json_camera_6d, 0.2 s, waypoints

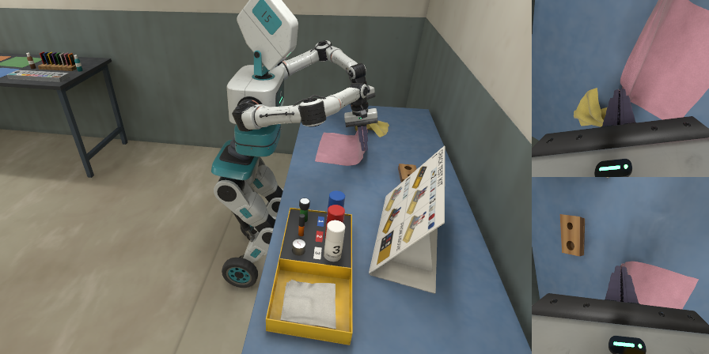R 429 -130 1568, 25 82 51, -95 11 28, 2. L 477 -266 1762, 24 82 51, -92 37 -16, 2. Base. Camera 888, -1 -82 -57
{"right": {"position": [0.429, -0.130, 1.568], "rotation": [-0.177, 0.560, -0.809, -0.953, 0.107, 0.283], "gripper": 0.002}, "left": {"position": [0.477, -0.266, 1.762], "rotation": [0.317, 0.431, -0.845, -0.916, 0.369, -0.156], "gripper": 0.002}, "base": [0.000, 0.000, 0.000]}

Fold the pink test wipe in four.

{"right": {"position": [0.429, -0.129, 1.567], "rotation": [-0.180, 0.559, -0.809, -0.954, 0.103, 0.283], "gripper": 0.005}, "left": {"position": [0.479, -0.265, 1.763], "rotation": [0.320, 0.436, -0.841, -0.916, 0.370, -0.156], "gripper": 0.003}, "base": [0.000, 0.000, 0.000]}
